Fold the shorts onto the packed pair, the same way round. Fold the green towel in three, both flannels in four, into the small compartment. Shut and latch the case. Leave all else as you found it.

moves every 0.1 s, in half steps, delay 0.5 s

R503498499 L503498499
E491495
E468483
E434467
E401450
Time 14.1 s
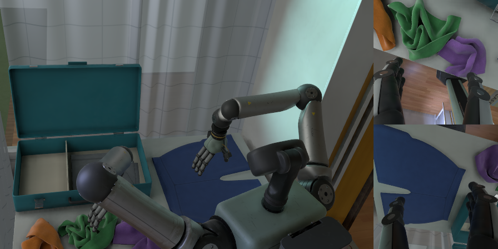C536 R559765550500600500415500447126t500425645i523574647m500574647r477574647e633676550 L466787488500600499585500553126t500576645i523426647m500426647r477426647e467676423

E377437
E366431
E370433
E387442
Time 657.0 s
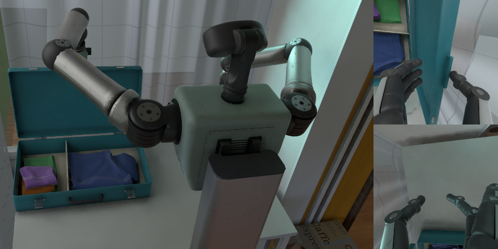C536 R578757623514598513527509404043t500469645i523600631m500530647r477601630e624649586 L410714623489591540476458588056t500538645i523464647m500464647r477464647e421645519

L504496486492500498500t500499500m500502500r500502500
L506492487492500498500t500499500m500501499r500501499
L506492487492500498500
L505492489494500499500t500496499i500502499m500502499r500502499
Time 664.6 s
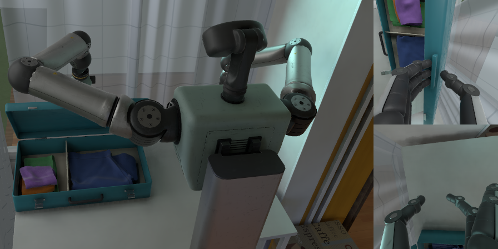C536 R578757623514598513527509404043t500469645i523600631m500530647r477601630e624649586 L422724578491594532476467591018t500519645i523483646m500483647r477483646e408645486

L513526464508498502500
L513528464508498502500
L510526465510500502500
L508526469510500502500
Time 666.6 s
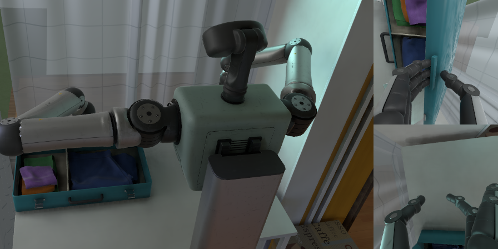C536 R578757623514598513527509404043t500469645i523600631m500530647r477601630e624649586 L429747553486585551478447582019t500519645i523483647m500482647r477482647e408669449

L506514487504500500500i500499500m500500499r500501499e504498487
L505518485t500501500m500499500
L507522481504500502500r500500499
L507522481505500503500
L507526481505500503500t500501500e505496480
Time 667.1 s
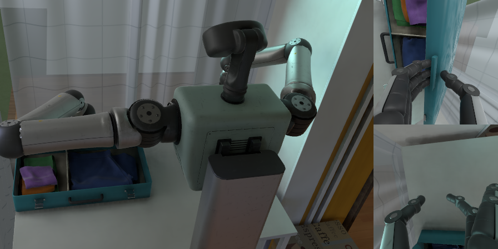C536 R578757623514598513527509404043t500469645i523600631m500530647r477601630e624649586 L429748552485584552478446581018t500519645i523483647m500483647r477483647e408670448

L508530479506500501500r500501500e505490485
L508530479508500502500e504488487
L508534479t500501500r500501500e501494494
L506532483505500503500r500501500e497494501
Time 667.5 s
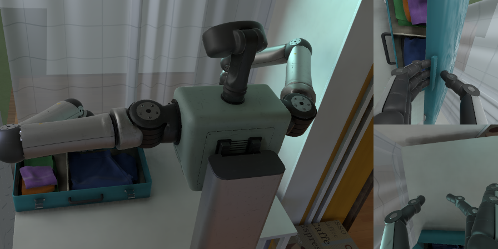C536 R578757623514598513527509404043t500469645i523600631m500530647r477601630e624649586 L430752549485583554478444580020t500519645i523482647m500482647r477482646e409670443

L506534483505500503500e495492511
L506534483506500501500e494492517
L507532486506500501500i500499500m500499500r500500499e492496521
L507532486505500503500m500499499e491502524
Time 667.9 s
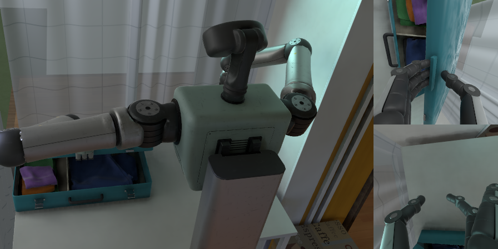C536 R578758623515598513527509404043t500469645i523600631m500530647r477601630e624649586 L431759545484580557479440577021t500520645i523481647m500481647r477481647e411669439

L507534486505500503500e488504530
L504534487505500503500r500501500e489508532
L504532487505500503500t500501500r500501500e489512532
L505530489504500500500
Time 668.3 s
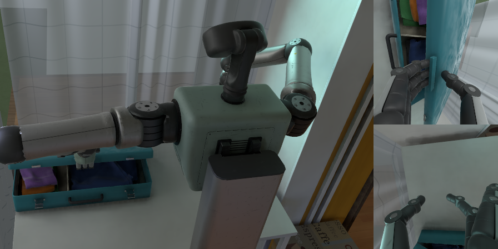C536 R578757623514598513527509404043t500469645i523600631m500530647r477601630e624649586 L432767541483578560479438575022t500520645i523481647m500481647r477481647e410667440

L507532490504500500500
L504530491504500502500
L503526493504500502500t500501500i500500499r500501500
L505524494504500502500
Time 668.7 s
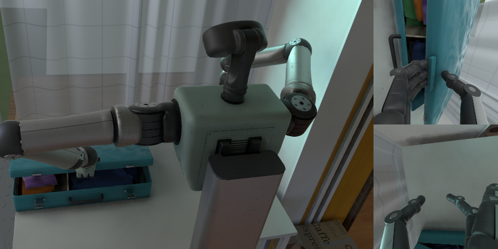C536 R578758623514598513527509404043t500469645i523600631m500530647r477601630e624649586 L433774539482576563480435573023t500521645i523480647m500480646r477480646e408668446

L505522494504500502500e501524516
L504520495e501522512
L503520493502500501500t500501500i500499500m500500501r500500499e500518513
L504512497i500499500m500500501
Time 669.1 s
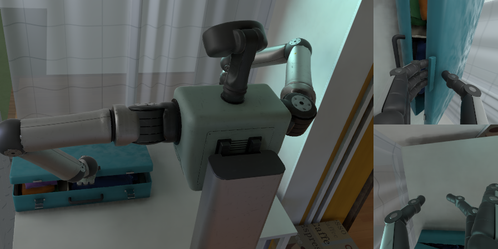C536 R578757623514598513527509404043t500469645i523600631m500530647r477601630e624649586 L433782537482574565481432571024t500521645i523480647m500479646r477480647e407672453

L504510497i500500501m500501500
L504508497i500501500m500501499
L504504497502500501500
L503500499
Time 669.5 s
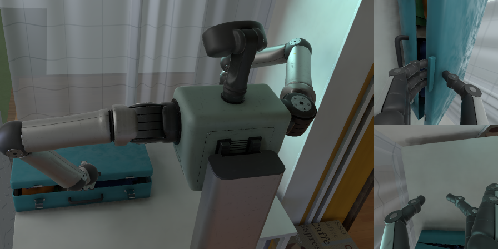C536 R578757623514598513527509404043t500469645i523600631m500530647r477601630e624649586 L434787536482572567481431570025t500522645i523479646m500479646r477479647e407677456

hold
Lr500502500
Li500501500
hold
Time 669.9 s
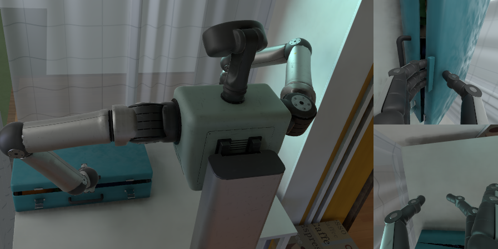C536 R578757623514598513527509404043t500469645i523600631m500530647r477601630e624649586 L434790535481572567482430569027t500523645i523477647m500478647r477478646e407679459

L504500497i500502500
L502502496m500502500
L502504496r500502500
L504506497
L504508497502500501500r500502500
L503508499
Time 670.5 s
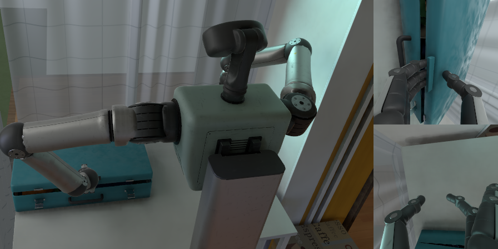C536 R578757623514598513527509404043t500469645i523600631m500530647r477601630e624649586 L434791535481571568482430569027t500523645i523478647m500478647r477478647e407680459

L503506499
L503506499
L504506497502500501500
L504506497m500501499
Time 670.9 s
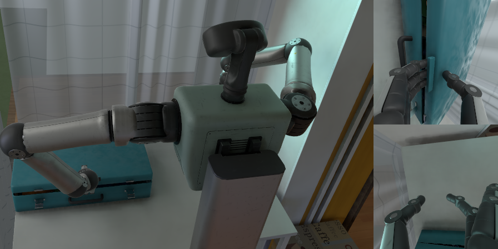C536 R578757623514598513527509404043t500469645i523600631m500530647r477601630e624649586 L434792535481571568482430569027t500523645i523479647m500479647r477479647e407681460

L504506497i500501499
L501506498r500501499
L501504498
L504502497
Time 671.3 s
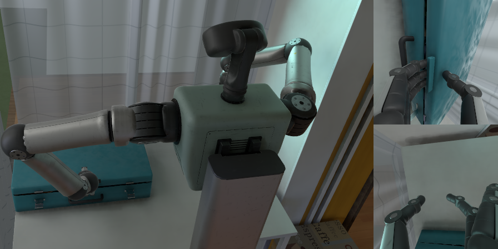C536 R578757623514598513527509404043t500469645i523600631m500530647r477601630e624649586 L434794535481570568482429568026t500523645i523479647m500479647r477479647e407683461

L504502497i500501500m500501500
L504504497
L503506499i500500501m500500501r500499501
L502506496
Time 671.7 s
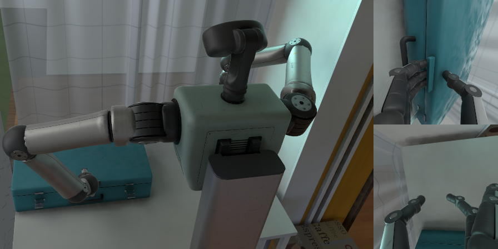C536 R578757623514598513527509404043t500469645i523600631m500530647r477601630e624649586 L434796535481570569482428567026t500523645i523479646m500479646r477479647e408685463

L503504495i500499500m500499500
L503504493500500500500
L503504488
L505504485500500500500t500497499
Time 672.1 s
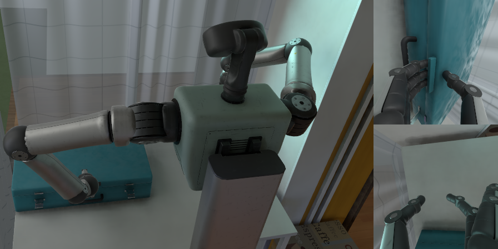C536 R578757623514598513527509404043t500469645i523600631m500530647r477601630e624649586 L434797535481570569482428567026t500523645i523480646m500480646r477480646e408685463

L507502481
L506500478t500494498
L505500480
L505500485t500493498
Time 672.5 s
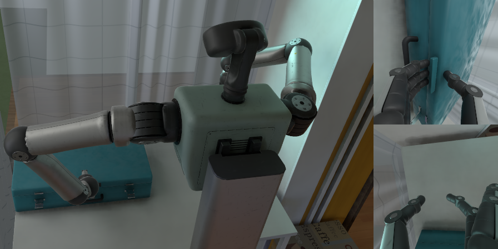C536 R578757623514598513527509404043t500469645i523600631m500530647r477601630e624649586 L434798534481569569482428567028t500525646i523479647m500479646r477479647e408686463

L505500489
L503500493t500493498
hold
Lt500494499
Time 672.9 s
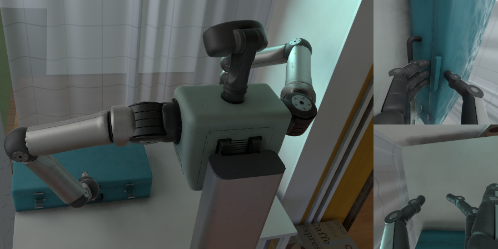C536 R578758623514598513527509404043t500469645i523600631m500530647r477601630e624649586 L435798532481569570482428567030t500526646i523479646m500479646r477479647e408687463

Lt500494499
L503498495t500494499
L503496493
L503494488499500502500
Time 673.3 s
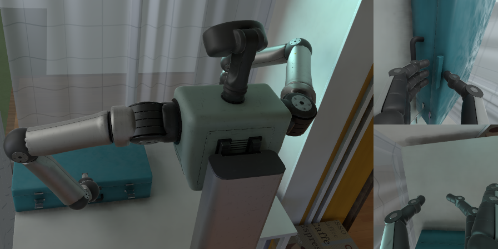C536 R578758623514598513527509404043t500469645i523600631m500530647r477601630e624649586 L435798530481569570482428567027t500524645i523479646m500479646r477479647e408687462

L504492482498500504500
L502492477498500504500t500500501
L497496470500500504500t500503501
L490504466499500506500t500504501
L481510466499500506500e503504484
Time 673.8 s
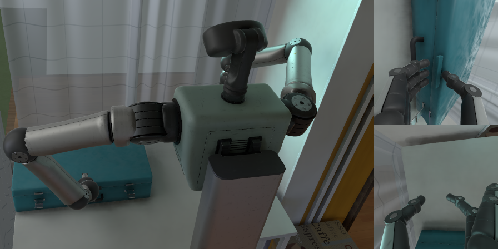C536 R578758623514598513527509404043t500469645i523600631m500530647r477601630e624649586 L435797530481569570482428567024t500521644i523479646m500479646r477479647e408686462

L473514469499500506500
L465518470497500507500t500502500
L461520479498500508500
L458522480498500508500
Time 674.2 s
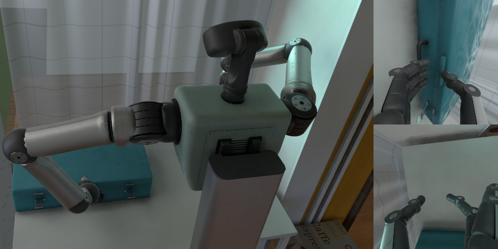C536 R578757623514598513527509404043t500469645i523600631m500530647r477601630e624649586 L435796524479569569484428568023t500520645i523479646m500479646r477479647e408686460

L458522482498500508500
L455522483496500509500
L456520486496498509500
L455516487498498508500
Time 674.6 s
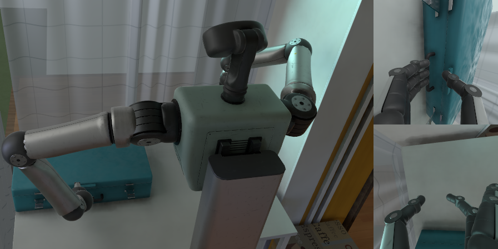C536 R578757623514598513527509404043t500469645i523600631m500530647r477601630e624649586 L428800518476569568488428569026t500522645i523479646m500479646r477479647e409686457

L454512489498500508500
L456508490498500508500
L457504493497500507500
L463502494497500505500
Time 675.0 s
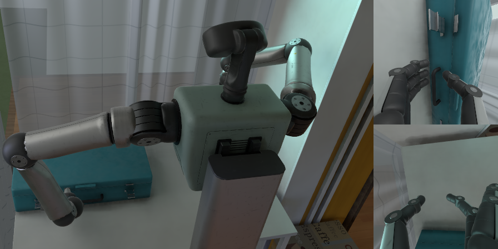C536 R578757623514598513527509404043t500469645i523600631m500530647r477601630e624649586 L418805515471569567492429570027t500523645i523479646m500479646r477479647e409687458

L465500494499500506500
L471498495
L475498497498500504500
L481498498498500504500
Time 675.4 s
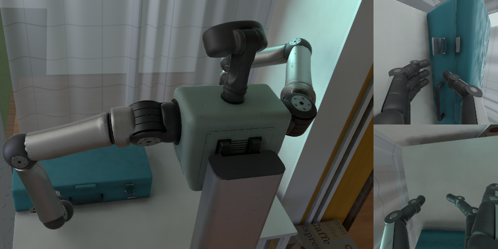C536 R578757623514598513527509404043t500469645i523600631m500530647r477601630e624649586 L407808513467568566496429571027t500523645i523479646m500479646r477479647e409688458

L487498498
L494498499
hold
hold
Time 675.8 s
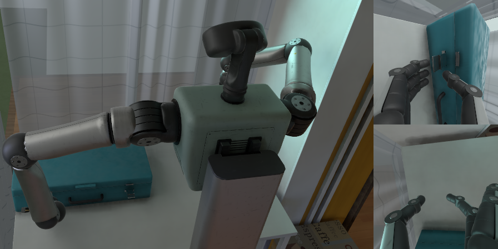C536 R578757623514598513527509404043t500469645i523600631m500530647r477601630e624649586 L400809512465567565499430571027t500523645i523479646m500479646r477479647e409687457

hold
hold
hold
hold
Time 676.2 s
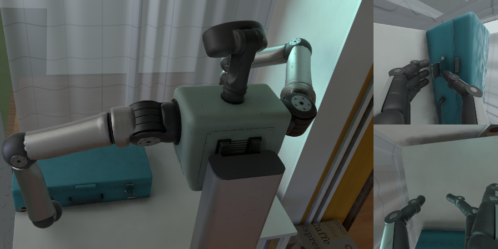C536 R578757623514598513527509404043t500469645i523600631m500530647r477601630e624649586 L397809512464567565500431572027t500523645i523479646m500479646r477479647e409687457

hold
L502496501
L501494503
L500492504
L502492505
L502490505
L500488504
L501486503
L502486501
L502486501
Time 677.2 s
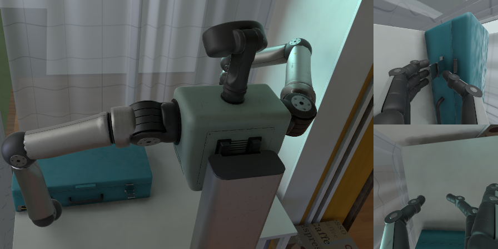C536 R578757623514598513527509404043t500469645i523600631m500530647r477601630e624649586 L396808513464567565500431572027t500523645i523479646m500479646r477479647e409686457

L502486501i500501500
L502486501
L502486501
L502486501i500502500
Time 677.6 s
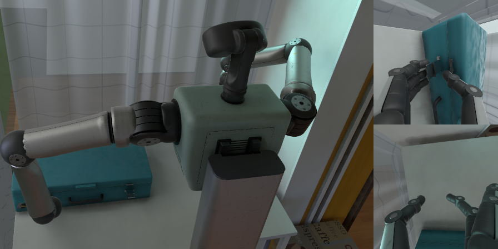C536 R578757623514598513527509404043t500469645i523600631m500530647r477601630e624649586 L396806514464567565500431572027t500523645i523478646m500479646r477479647e408684457

L502486501
L501486503
L501486503499500502500
L500486504
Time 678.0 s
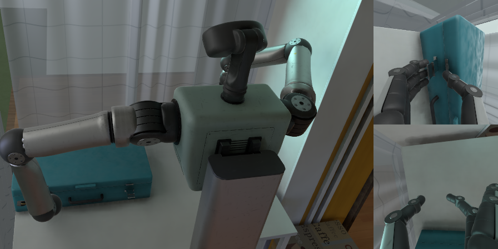C536 R578757623514598513527509404043t500469645i523600631m500530647r477601630e624649586 L396803515464567565500431572027t500523645i523478647m500479646r477479647e408682455

L500488504i500502499
L500488504
L502488505
L501488507
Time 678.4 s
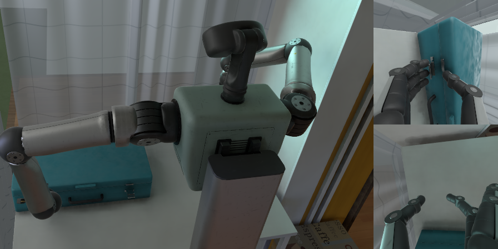C536 R578757623514598513527509404043t500469645i523600631m500530647r477601630e624649586 L396801515464567565500431572027t500523645i523478647m500479646r477479647e408680454

L499490506
L499490506
L501490507i500501500
L501492507
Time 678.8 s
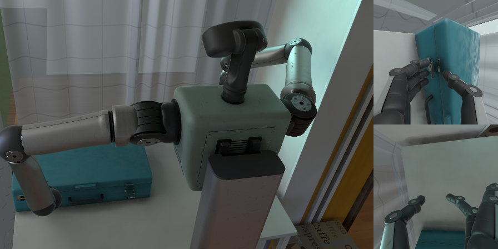C536 R578757623514598513527509404043t500469645i523600631m500530647r477601630e624649586 L396799516464567564500431572027t500523645i523479646m500479646r477479647e408678453

L500494504
L500494504
L502494505
L503494504
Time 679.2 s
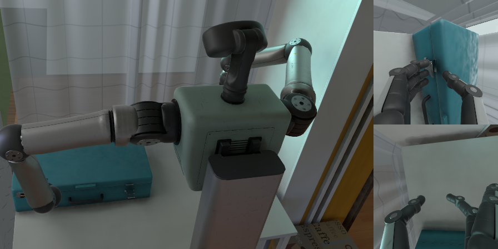C536 R578757623514598513527509404043t500469645i523600631m500530647r477601630e624649586 L395797518464567565500431572026t500522645i523479646m500479646r477479647e408676453

L501496503
L501496503
L501496503i500501500
L501496503i500500501
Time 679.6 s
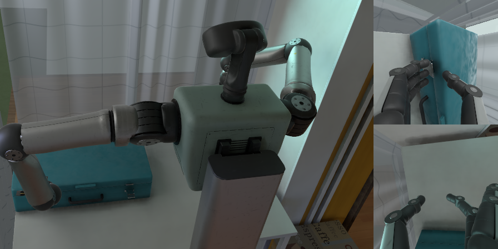C536 R578757623514598513527509404043t500469645i523600631m500530647r477601630e624649586 L395796519464567564500431572026t500523645i523479646m500479646r477479647e407676452

L501496503i500499500
hold
L502496501
L502496501
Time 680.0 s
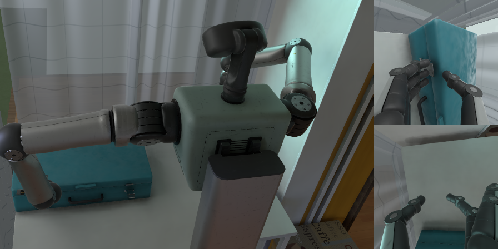C536 R578757623514598513527509404043t500469645i523600631m500530647r477601630e624649586 L395796520464567565500431572026t500523645i523480646m500479646r477479647e407675452

L501496503
hold
L502498501
L502498501
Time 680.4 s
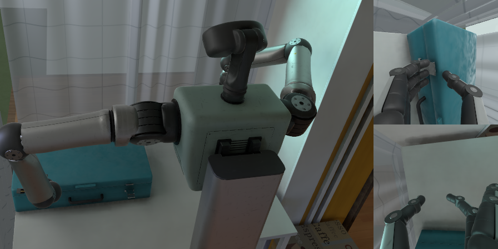C536 R578757623514598513527509404043t500469645i523600631m500530647r477601630e624649586 L395795521464567564500431572026t500523645i523479647m500479646r477479647e407675452

L501496503
hold
L502498501
L502498501
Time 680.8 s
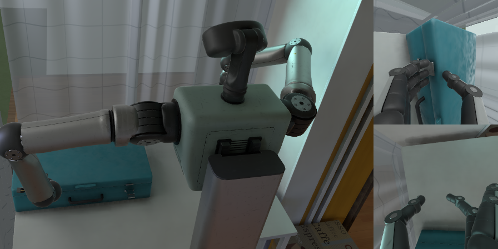C536 R578757623514598513527509404043t500469645i523600631m500530647r477601630e624649586 L394795522464567565500431572026t500523645i523479646m500479646r477479647e407675452

L501498503
hold
L501498503
hold
L500496504502500501500
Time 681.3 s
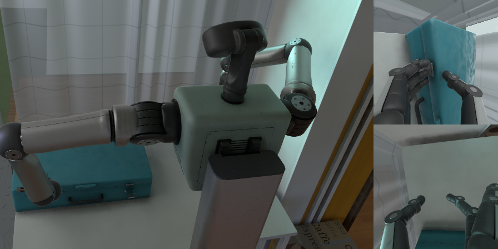C536 R578757623514598513527509404043t500469645i523600631m500530647r477601630e624649586 L394795522464567564500431572026t500523645i523479646m500479646r477479647e407675453

hold
L500498504
Li500502500m500502500
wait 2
L503498499i500502500m500503500
L505500494m500503500
L507500486501500498500i500502500m500503500
L510498478
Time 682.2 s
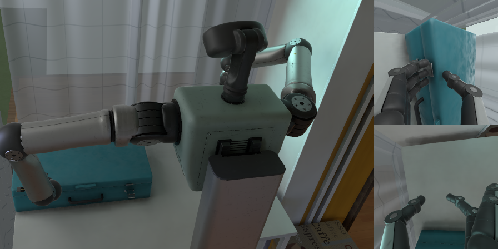C536 R578757623514598513527509404043t500469645i523600631m500530647r477601630e624649586 L394795523464567564500431572027t500523645i523478647m500478646r477479647e407675453

L515496474501500498500i500499500m500499500
L522496473i500499500
L534498476502500496500
L544502481
L551504486502500496500
